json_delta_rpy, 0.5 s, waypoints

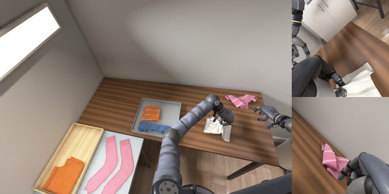R 648 -266 84, 28 15 -95, 91 27 31, 17, tips 15 24 124, 15 69 125, 6 43 74, -10 40 66, -22 39 59. L 550 -60 86, 0 0 -100, 15 99 0, 0, tips 13 -41 123, 16 -55 124, 6 -45 62, -10 -43 56, -22 -41 51. Base. Camera 54 213 972, 58 24 -78, 21 -97 -14

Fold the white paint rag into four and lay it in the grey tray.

{"right": {"position": {"x": 0.0, "y": 0.1, "z": -0.2}, "rotation": {"roll": 0.0, "pitch": 0.2, "yaw": -0.1}, "thumb": {"thumb_x": 0.1, "thumb_y": -0.1, "thumb_z": 0.0}, "index": {"index_x": 0.5, "index_y": 0.3, "index_z": 0.0}, "middle": {"middle_x": 0.4, "middle_y": 0.0, "middle_z": -0.5}, "ring": {"ring_x": -0.1, "ring_y": 0.2, "ring_z": -0.5}, "little": {"little_x": 0.5, "little_y": 0.2, "little_z": -0.3}}, "left": {"position": {"x": 3.4, "y": 5.9, "z": 53.7}, "rotation": {"roll": 0.0, "pitch": 0.0, "yaw": 0.8}, "thumb": {"thumb_x": 5.1, "thumb_y": -25.6, "thumb_z": -12.2}, "index": {"index_x": 5.2, "index_y": 24.3, "index_z": -12.3}, "middle": {"middle_x": 0.0, "middle_y": 0.7, "middle_z": 0.7}, "ring": {"ring_x": -0.1, "ring_y": -0.2, "ring_z": -0.4}, "little": {"little_x": 0.6, "little_y": 0.4, "little_z": 0.2}}}
